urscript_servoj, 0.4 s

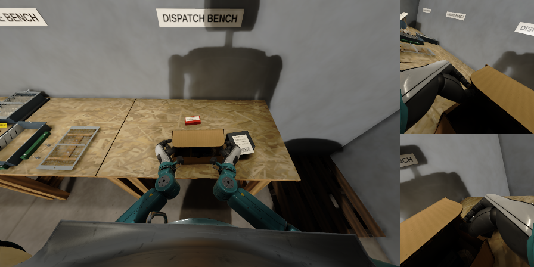R joints 5 14 -52 102 -62 -68 152, 454 -88 130, 84 38 -39, 45 -89 10, 0, tips 17 38 124, 17 54 123, 7 45 63. L joints -5 13 -38 106 -66 -58 150, 453 142 131, 86 -34 -37, -41 -91 -11, 0, tips 17 -39 123, 17 -53 123, 6 -45 62. Torso joints 492. Base. Head 2 51. Camera 97 2 643, 63 3 -78, 4 -100 0
servoj([0.0865, 0.2441, -0.9004, 1.7754, -1.0751, -1.1861, 2.6514]) # right
rq_move(255) # right
set_thumb([0.017, 0.038, 0.124]) # right
set_index([0.017, 0.054, 0.123]) # right
set_middle([0.007, 0.045, 0.063]) # right
servoj([-0.0806, 0.2333, -0.6577, 1.8425, -1.1462, -1.0048, 2.6094]) # left
rq_move(255) # left
set_thumb([0.017, -0.039, 0.123]) # left
set_index([0.017, -0.053, 0.123]) # left
set_middle([0.006, -0.045, 0.062]) # left
set_torso([0.492])
set_base([0.000, 0.000, 0.0000])
set_head([0.0414, 0.8947])

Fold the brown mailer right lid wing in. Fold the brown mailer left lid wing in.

servoj([0.0416, 0.2913, -0.9126, 1.8439, -1.0787, -1.1700, 2.6450]) # right
rq_move(246) # right
set_thumb([0.017, 0.033, 0.124]) # right
set_index([0.017, 0.059, 0.123]) # right
set_middle([0.006, 0.045, 0.063]) # right
servoj([-0.0829, 0.2442, -0.6543, 1.8465, -1.1124, -0.9980, 2.5884]) # left
set_thumb([0.018, -0.061, 0.113]) # left
set_index([0.020, -0.035, 0.114]) # left
set_base([0.000, 0.000, -0.0001])
